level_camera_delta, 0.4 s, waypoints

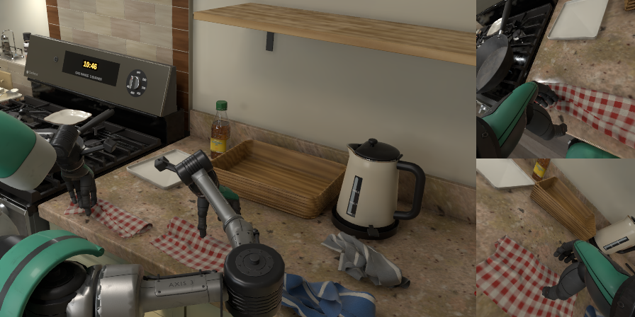R -32 655 1039, 0 100 -1, 52 1 86, 69, tips 15 5 125, 21 89 125, 4 89 126, -13 89 122, -28 91 109. L -360 689 1155, 15 96 -22, 14 -24 -96, 51, tips 15 -14 124, 21 -80 125, 4 -80 125, -13 -80 121, -28 -83 109. Base. Camera 1638, 2 42 91, 100 -4 0

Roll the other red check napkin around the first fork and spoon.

R500500500500500500501t500499500i500500500m500500500r500500500l500500500 L511502491500500500501t500500500i500500500m500500500l500500500
